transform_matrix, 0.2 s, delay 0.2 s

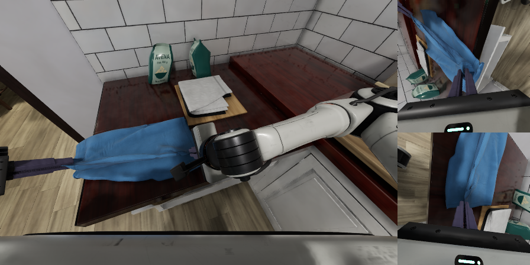R 371 17 931, 48 29 -83, 79 26 55, 3. L 342 444 904, 51 -52 -68, -48 49 -73, 9. Base. Head 0 52. Camera 146 0 1321, 62 0 -78, 0 -100 0
right matrix: -0.377 0.792 0.479 0.371 0.920 0.262 0.291 0.017 0.105 0.551 -0.828 0.931; gripper: 0.003
left matrix: -0.718 -0.476 0.508 0.342 -0.696 0.492 -0.523 0.444 -0.001 -0.729 -0.685 0.904; gripper: 0.009
base: 0.000 0.000 0.000
head: 0.000 0.900

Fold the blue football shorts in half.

right matrix: -0.366 0.779 0.509 0.352 0.926 0.253 0.279 0.011 0.089 0.574 -0.814 0.891; gripper: 0.000
left matrix: -0.692 -0.464 0.553 0.332 -0.722 0.446 -0.528 0.441 -0.001 -0.765 -0.644 0.886; gripper: 0.004
head: 0.002 0.900
